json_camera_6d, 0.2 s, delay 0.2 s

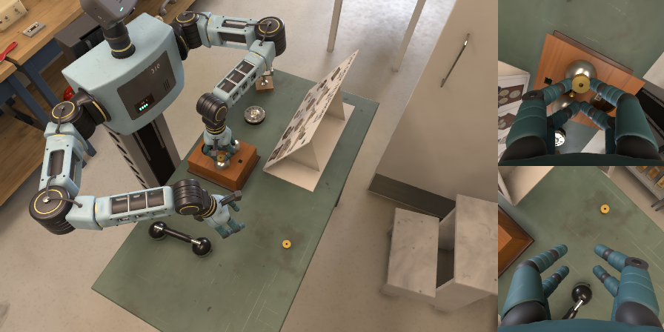R -45 153 1026, 45 36 82, 30 80 -52, 36, tips 19 -26 131, 19 26 131, -19 26 131, -19 -27 131. L -92 -44 1185, 5 53 85, -100 -2 7, 18, tips 19 17 131, 19 -17 131, -19 -7 127, -19 4 127. Base. Camera 1953, -5 -53 -85
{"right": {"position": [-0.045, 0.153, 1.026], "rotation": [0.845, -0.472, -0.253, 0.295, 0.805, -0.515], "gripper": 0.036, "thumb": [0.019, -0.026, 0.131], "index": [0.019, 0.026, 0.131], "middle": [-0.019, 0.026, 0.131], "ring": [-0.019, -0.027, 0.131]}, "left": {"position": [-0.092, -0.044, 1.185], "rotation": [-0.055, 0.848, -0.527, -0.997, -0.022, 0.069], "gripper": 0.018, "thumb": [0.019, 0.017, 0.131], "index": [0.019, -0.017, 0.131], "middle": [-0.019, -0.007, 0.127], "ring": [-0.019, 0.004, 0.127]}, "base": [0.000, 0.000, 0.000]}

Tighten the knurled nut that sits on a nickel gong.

{"right": {"position": [-0.045, 0.153, 1.026], "rotation": [0.845, -0.472, -0.252, 0.295, 0.804, -0.516], "gripper": 0.036, "thumb": [0.019, -0.027, 0.131], "index": [0.019, 0.026, 0.131], "middle": [-0.019, 0.027, 0.131], "ring": [-0.019, -0.027, 0.131]}, "left": {"position": [-0.076, -0.034, 1.179], "rotation": [-0.926, 0.342, -0.158, -0.374, -0.781, 0.500], "gripper": 0.003, "thumb": [0.019, 0.001, 0.124], "index": [0.019, 0.008, 0.119], "middle": [-0.019, 0.005, 0.121], "ring": [-0.019, -0.007, 0.120]}, "base": [0.000, 0.000, 0.000]}
